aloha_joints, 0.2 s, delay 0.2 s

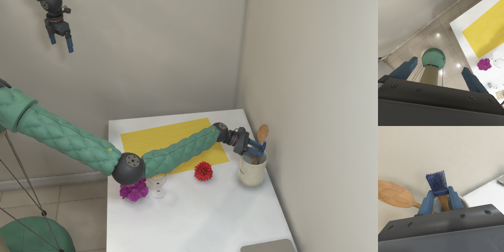R joints 32 59 -38 64 -6 -57 93, 818 -959 200, 39 -85 -36, -91 -42 0, 35. L joints 140 15 -128 125 -53 52 -100, 542 -43 537, 0 0 -100, 0 -100 0, 110. Torso joints 858. Camera -340 -1418 1446, 59 44 -67, 60 -80 1
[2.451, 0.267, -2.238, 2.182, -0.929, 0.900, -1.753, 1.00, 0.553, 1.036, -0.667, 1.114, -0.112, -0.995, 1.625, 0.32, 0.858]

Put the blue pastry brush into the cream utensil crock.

[2.451, 0.266, -2.237, 2.181, -0.929, 0.900, -1.753, 1.00, 0.540, 1.003, -0.666, 1.072, -0.147, -0.971, 1.654, 0.43, 0.858]
